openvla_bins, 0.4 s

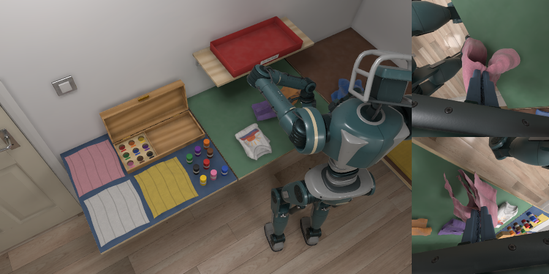R 600 -81 1734, -51 54 67, -17 70 -70, 4. L 514 -94 1747, 15 72 67, 18 -69 70, 2. Base. Camera 1570, 2 -54 -84

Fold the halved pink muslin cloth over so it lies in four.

124 141 120 116 108 100 14 122 152 113 117 107 102 13 128 128 128
